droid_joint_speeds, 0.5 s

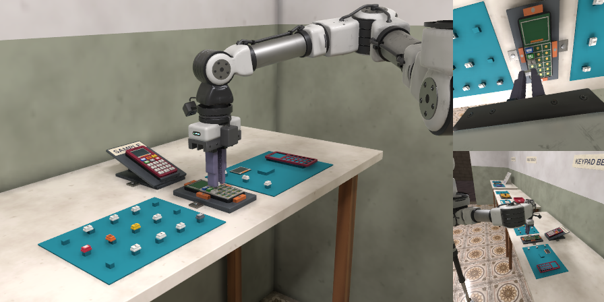R joints 51 103 -95 118 100 -80 63, 667 61 58, 0 0 -100, 4 -100 0, 12. Torso joints 598. Base. Camera 75 740 386, 61 -74 -29, -77 -64 -1

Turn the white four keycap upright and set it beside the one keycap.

[0.03, -0.03, -0.04, 0.00, -0.05, 0.03, 0.03, 0.91, 0.000, 0.000, 0.000, 0.000]
